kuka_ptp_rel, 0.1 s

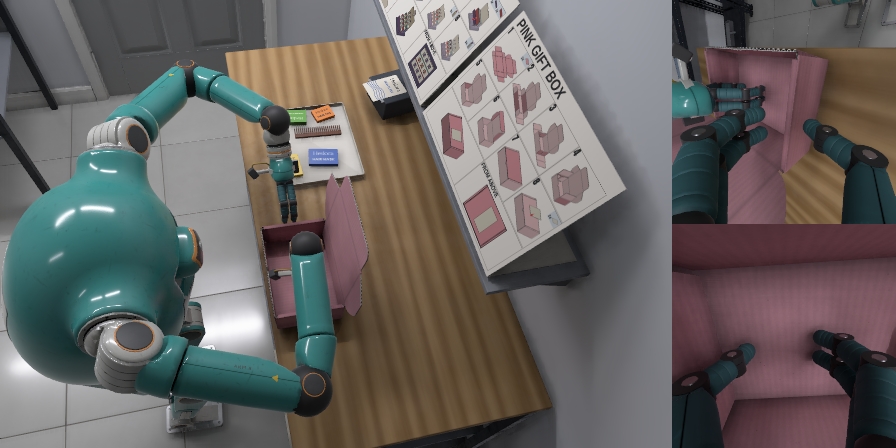R joints 84 40 -68 110 76 -91 -4, 407 -45 839, 0 1 -100, 2 100 1, 59, tips 0 -38 146, 12 37 147, -12 37 147. L joints 47 69 -27 122 101 -68 -37, 397 137 923, 0 -66 -75, -2 75 -66, 37, tips 0 28 145, 12 -27 146, -12 -25 147. Torso joints 446. Base. Camera 282 -591 2120, 16 49 -86, 97 -21 7

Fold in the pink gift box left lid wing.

R: GRIP(61.0)
L: PTP_REL {A1 -2.33, A2 1.37, A3 2.43, A4 -3.38, A5 5.20, A6 -0.34, A7 0.41}
L: GRIP(38.4)
